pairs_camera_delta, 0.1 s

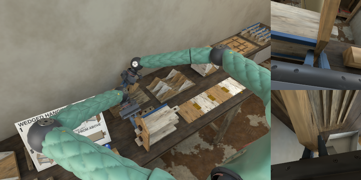R -97 -7 1324, -52 79 32, 54 60 -59, 12. L 15 205 1075, 47 88 -7, -84 42 -33, 12. Base. Camera 1045, -3 -69 -72

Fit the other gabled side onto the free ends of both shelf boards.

R: position x=-1 y=-8 z=-8 rotation rx=+0.2 ry=-0.1 rz=+0.0 grip=-12 | L: position x=+0 y=+0 z=+0 rotation rx=+0.4 ry=+0.5 rz=-0.5 grip=-12
